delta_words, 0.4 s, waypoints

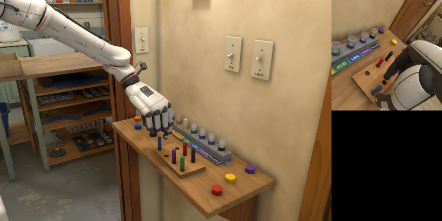R -30 437 892, 8 99 10, 79 0 -61, 22, tips 22 36 177, 22 97 179, 9 62 105, -14 57 94, -30 55 85. Camera 528, 0 37 93, 100 1 0

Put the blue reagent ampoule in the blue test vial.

R right 2 down 18 away 2 tipaway 0 close 1t500500500i500499500m500500500r500500500l500501499
